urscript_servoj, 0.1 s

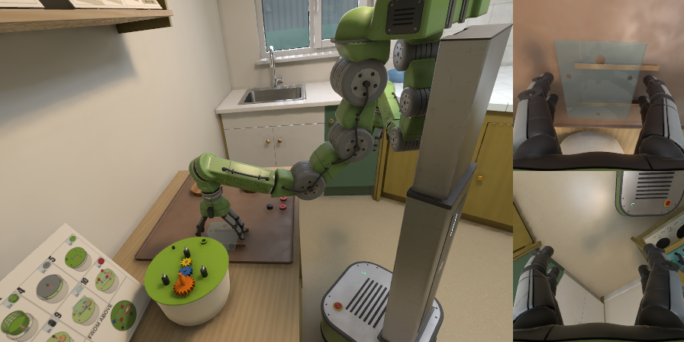R joints 48 -33 41 110 108 162 -30, 251 -384 35, 0 0 -100, 0 100 0, 126, tips 18 -74 147, 18 74 147, -18 74 147, -18 -74 147. L joints 49 4 32 77 119 149 109, 367 523 29, 0 0 -100, -79 -62 0, 126, tips 18 74 147, 18 -74 147, -18 -74 146, -18 74 146. Torso joints 743. Base. Camera -267 874 647, 66 -57 -49, -69 -71 -12
servoj([0.8333, -0.5843, 0.7229, 1.9129, 1.8790, 2.8262, -0.5251]) # right
rq_move(0) # right
set_thumb([0.018, -0.074, 0.147]) # right
set_index([0.018, 0.074, 0.147]) # right
set_middle([-0.018, 0.074, 0.147]) # right
set_ring([-0.018, -0.074, 0.147]) # right
servoj([0.8489, 0.0623, 0.5580, 1.3509, 2.0854, 2.5919, 1.9018]) # left
rq_move(0) # left
set_thumb([0.018, 0.074, 0.147]) # left
set_index([0.018, -0.074, 0.147]) # left
set_middle([-0.018, -0.074, 0.146]) # left
set_ring([-0.018, 0.074, 0.146]) # left
set_torso([0.743])
set_base([0.000, 0.000, 0.0000])

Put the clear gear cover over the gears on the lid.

servoj([0.8499, 0.0643, 0.5334, 1.3635, 2.1098, 2.5621, 1.9244]) # left
set_index([0.018, -0.074, 0.146]) # left
